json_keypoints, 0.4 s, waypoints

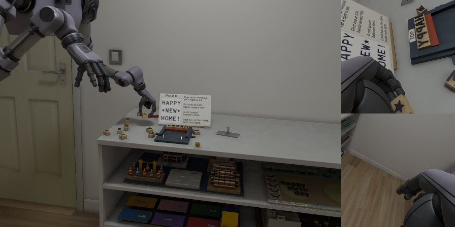R 430 -247 345, 0 0 -100, 100 0 0, 96, tips 15 -12 123, 26 105 124, 5 106 125, -16 106 122, -40 102 103. L 259 421 69, -17 -14 -98, -72 -66 22, 28, tips 15 -26 124, 22 -69 125, 5 -68 125, -12 -43 55, -28 -40 51. Base. Camera 1122 -1139 558, -40 88 -26, 90 42 4
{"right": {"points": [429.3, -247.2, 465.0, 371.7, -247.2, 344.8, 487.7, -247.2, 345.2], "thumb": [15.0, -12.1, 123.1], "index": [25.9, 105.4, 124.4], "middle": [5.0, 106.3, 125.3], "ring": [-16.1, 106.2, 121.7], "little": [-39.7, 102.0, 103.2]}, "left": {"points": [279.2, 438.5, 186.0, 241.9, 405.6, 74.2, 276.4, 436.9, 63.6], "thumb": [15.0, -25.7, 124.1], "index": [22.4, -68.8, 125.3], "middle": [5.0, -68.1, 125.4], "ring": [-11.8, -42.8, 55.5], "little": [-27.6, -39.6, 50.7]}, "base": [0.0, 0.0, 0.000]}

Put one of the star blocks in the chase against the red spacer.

{"right": {"points": [429.4, -247.1, 465.1, 371.8, -247.0, 344.9, 487.8, -246.9, 345.3]}, "left": {"points": [342.1, 391.5, 185.7, 299.4, 386.3, 72.5, 331.7, 390.4, 65.0], "thumb": [15.6, -32.3, 122.6], "index": [22.5, -65.9, 124.7], "middle": [5.0, -63.3, 123.5], "ring": [-11.6, -42.0, 56.2], "little": [-27.2, -38.7, 51.9]}, "base": [-0.1, 0.1, 0.000]}
